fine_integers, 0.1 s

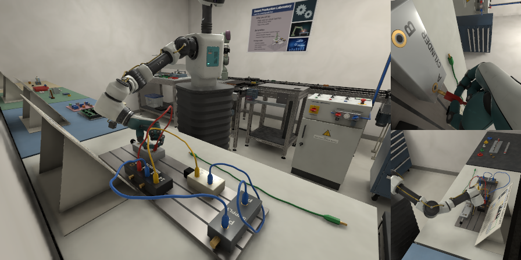R 455 -485 73, 67 16 -72, -23 97 0, 1, tips 18 35 106, 18 57 108, 6 46 63, -10 43 56, -22 42 51. Base. Camera 1033 -639 385, -81 44 -38, 47 88 0
45517,-48533,7308,-2809,23617,1132,139,1780,3511,10606,1838,5743,10818,618,4558,6261,-1045,4340,5612,-2198,4158,5053,0,0,0

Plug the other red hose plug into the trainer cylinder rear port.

45302,-48548,7035,-2808,23533,1127,0,2080,6011,8906,2438,3343,8818,619,4557,6270,-1057,4349,5615,-2150,4156,5049,-10,-3,-2
